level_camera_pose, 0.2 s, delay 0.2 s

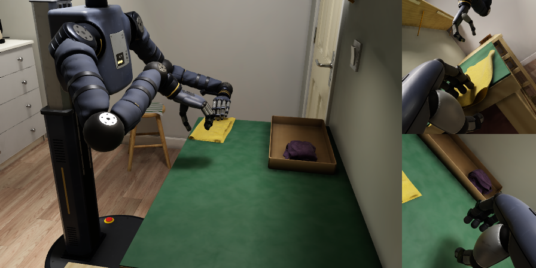R -7 445 1123, 14 99 1, 98 -14 12, 42, tips 14 19 124, 21 75 126, 4 75 125, -13 76 122, -28 78 109. L 71 566 1497, -11 75 -65, 13 66 74, 43, tips 15 -19 124, 21 -76 126, 4 -77 126, -13 -75 121, -28 -78 109. Base. Camera 1360, 0 39 92, 100 -1 0
R498611531514599501598486512042t500500500i500500500m500500500r500500500l500500500 L518642624489575435513566574043t500500500i500500500m500500500r500500500l500500500 B500500500

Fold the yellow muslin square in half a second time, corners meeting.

L517641624489575435513566574041i500502499m501503499
